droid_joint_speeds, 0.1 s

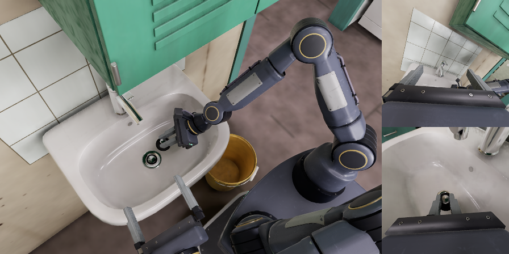R joints -20 53 15 105 27 -9 116, 479 153 912, 39 62 -68, 85 -53 0, 20. L joints 66 -36 -12 133 75 86 86, 277 335 1235, 97 -25 -7, -21 -91 37, 110. Torso joints 519. Camera 128 414 1862, 31 -34 -89, -67 -74 5

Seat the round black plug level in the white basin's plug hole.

[0.06, 0.12, 0.09, 0.10, -0.12, -0.21, 0.06, 1.00, 0.00, 0.01, 0.00, 0.01, 0.00, 0.00, -0.01, 0.00, 0.003]
